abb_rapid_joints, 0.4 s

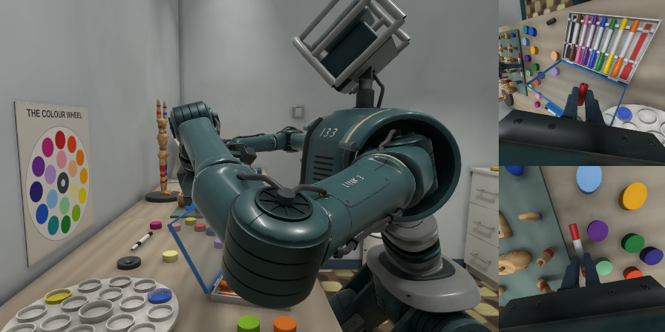R joints 94 82 -98 122 89 -86 -141, 355 -356 40, 0 1 -100, -1 100 1, 11. L joints 77 49 -62 121 -73 84 -118, 356 90 152, -10 -50 -86, 16 85 -51, 14. Torso joints 271. Base. Camera 289 728 331, -1 -99 -13, -100 1 1
T_ROB_R: MoveAbsJ [94.0,82.1,-98.0,121.6,89.0,-86.1,-141.0], vmax, fine, tool0;
T_ROB_R: g_MoveTo 11.0;
T_ROB_L: MoveAbsJ [77.0,48.8,-61.6,120.9,-72.7,83.8,-118.3], vmax, fine, tool0;
T_ROB_L: g_MoveTo 13.5;
Set_torso [270.9];
Set_base [0.0,0.0,0.0];

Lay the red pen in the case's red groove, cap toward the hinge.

T_ROB_R: MoveAbsJ [99.1,78.0,-89.5,123.3,107.0,-92.4,-140.1], vmax, fine, tool0;
T_ROB_R: g_MoveTo 0.0;
T_ROB_L: MoveAbsJ [82.4,40.9,-62.2,120.2,-79.6,79.6,-97.4], vmax, fine, tool0;
T_ROB_L: g_MoveTo 0.4;
